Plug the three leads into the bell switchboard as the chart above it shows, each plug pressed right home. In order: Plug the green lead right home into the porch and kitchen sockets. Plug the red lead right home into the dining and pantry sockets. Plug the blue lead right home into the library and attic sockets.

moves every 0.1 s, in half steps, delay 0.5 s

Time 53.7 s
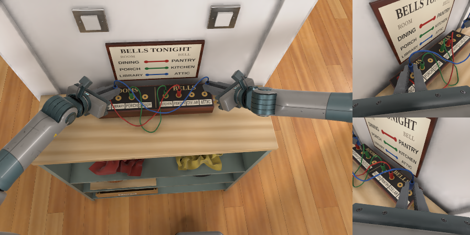C564 R534711382451564559577500563013e645645314 L452711375539564566586500449013e388666255

hold
hold
hold
hold
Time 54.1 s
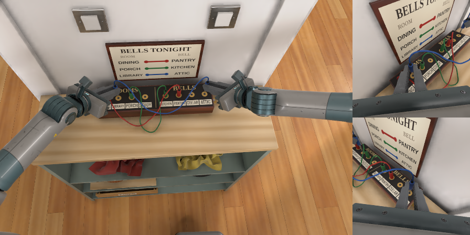C564 R534711382451564559577500563013e645645314 L452711375539564566586500449013e388666255

hold
hold
hold
hold
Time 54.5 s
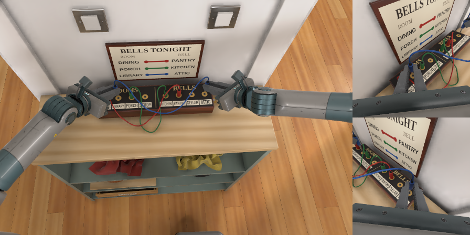C564 R534711382451564559577500563013e645645314 L452711375539564566586500449013e388666255

R503500496 L503500496
R502504495 L503506496
R502512495e493506504 L503514496
R501518497 L501520497
R501522497 L501522497
R502522499 L501522497
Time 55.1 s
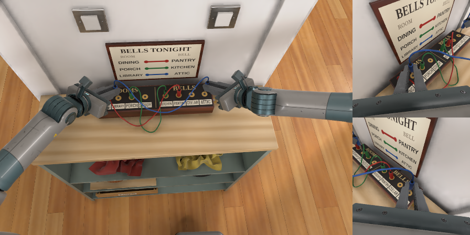C564 R534711382451564559577500563013e645645314 L453711375539564566586500449013e388666255

R503516498
L503506498
hold
hold
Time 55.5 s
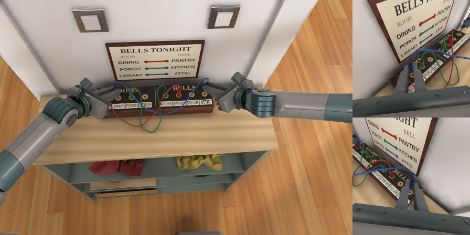C564 R534713382451564559577500563013e644646315 L453713375539564566586500449013e387666255

hold
hold
R501508497 L503508496
R501518497 L503518496e502498503
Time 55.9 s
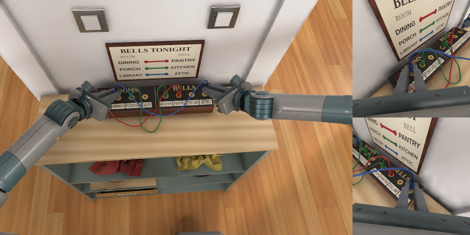C564 R534716382451564559577500563013e644649315 L452716375539564566586500449013e387667255

R501530497 L501528497
R501536497e493526508 L502534499
R501538497 L502538499
R501542497 L503542498
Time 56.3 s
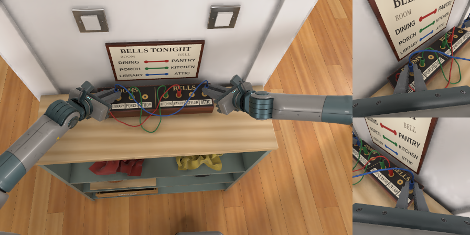C564 R534716382451564559577500563013e644649315 L452716375539564566586500449013e387667255

R501544497 L501548497
R501540497 L502540499
R501536497 L503534498
L502536499
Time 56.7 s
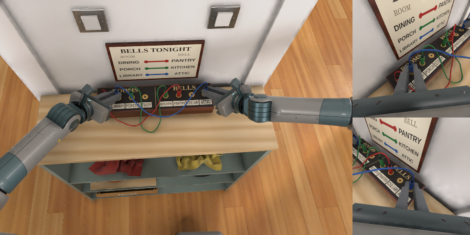C564 R534720382451563560577499563013e644652316 L452719375539563567586500449013e387667255

hold
hold
R501520497 L501518497
R501504497 L501504497
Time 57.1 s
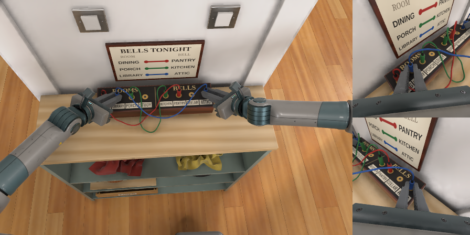C564 R534722382450561562578499563013e645656317 L452722375540561568586501449013e387668255

R501496497e486466499 L503496496
R501492497 L503492498
hold
hold
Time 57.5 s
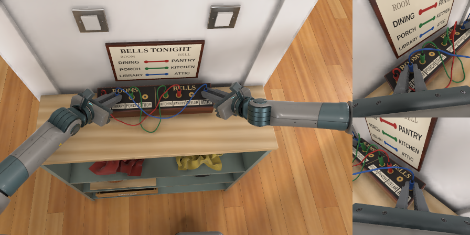C564 R534722382450561562577499563013e645657317 L452722375540561568586501449013e387669255

hold
R501492497503500501511 L503492498502500499511
hold
hold
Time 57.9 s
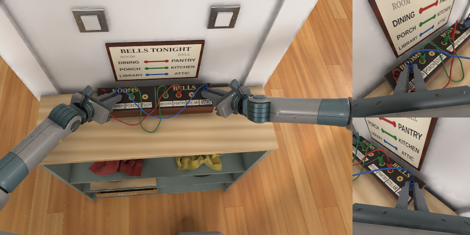C564 R534722382451564559577500563013e644653316 L452722375539564566586500449013e388668255

hold
R508496493 L498494492
R515484485 L493484483
R525466470 L484466468
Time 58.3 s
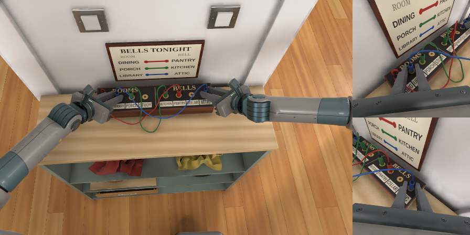C564 R534721382452564559577500563024e644652316 L453721375539564566586500449024e388668255

R536450457 L475448452
R543436446500500500520e546452467 L468432440500500500520
R548424443e551444460 L466424434
R547420444e549440456 L467420438
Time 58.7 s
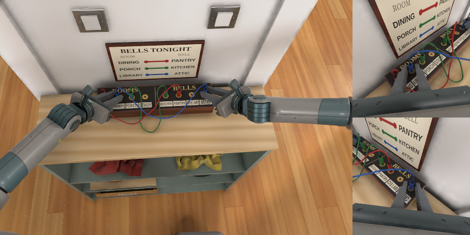C564 R534721381452564560577499563024e644652316 L452721375540564566586500449024e387668255

R542424449e544444457 L469422441
R536432457 L475430452
R528446468 L481444462
R520462478 L489462476
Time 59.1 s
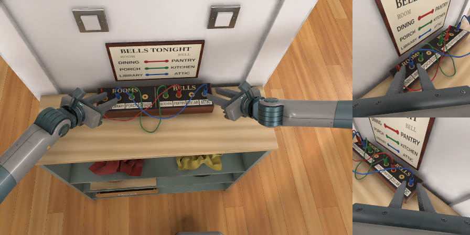C564 R541710373451564560577499563044e653644310 L447710365539564566586500449044e384667244

hold
L500492496
hold
hold
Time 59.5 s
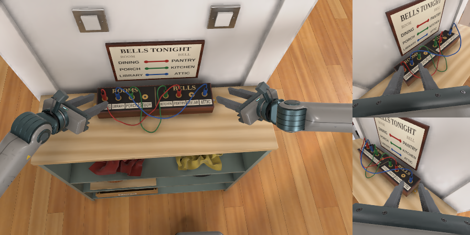C564 R547699366451564560577499563044e659637304 L442699357539564566586500449044e382666236

hold
hold
hold
hold
